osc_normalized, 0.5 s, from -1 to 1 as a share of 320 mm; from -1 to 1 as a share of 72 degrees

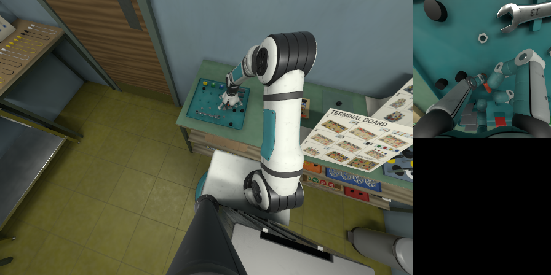R 546 209 19, 0 -4 -100, 89 45 -2, 22, tips 0 2 144, 25 -8 108, 16 22 108, -16 22 108, -26 -8 108. Base. Camera -4 204 818, 35 10 -93, 28 -96 0

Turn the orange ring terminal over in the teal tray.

[-0.038, 0.058, 0.003, 0.018, -0.009, -0.397, 0.72, 0.000, -0.004, 0.002, 0.000, 0.000, 0.000, 0.000, 0.000, 0.000, 0.000, 0.000, 0.000, 0.000, 0.000, 0.000, 0.000, 0.000, 0.000]
